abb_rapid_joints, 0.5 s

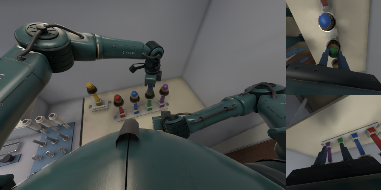R joints 62 40 -107 138 16 -93 105, 330 -121 134, 56 0 -83, 0 100 0, 41. L joints 96 -6 -111 68 -75 73 144, 473 -84 204, 0 0 -100, 96 -27 0, 27. Torso joints 495. Base. Head -6 51. Camera 105 -8 616, 62 -6 -78, -10 -100 0
T_ROB_R: MoveAbsJ [62.1,40.1,-106.9,138.3,16.3,-93.0,104.5], vmax, fine, tool0;
T_ROB_R: g_MoveTo 41.3;
T_ROB_L: MoveAbsJ [96.2,-5.6,-110.8,67.6,-75.4,72.8,144.3], vmax, fine, tool0;
T_ROB_L: g_MoveTo 27.0;
Set_torso [494.5];
Set_base [0.0,0.0,0.0];
Set_head [-5.7,51.2];

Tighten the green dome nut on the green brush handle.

T_ROB_L: MoveAbsJ [93.5,-4.8,-107.0,67.5,-79.7,75.5,76.1], vmax, fine, tool0;
T_ROB_L: g_MoveTo 17.8;
Set_base [-0.1,0.0,0.0];
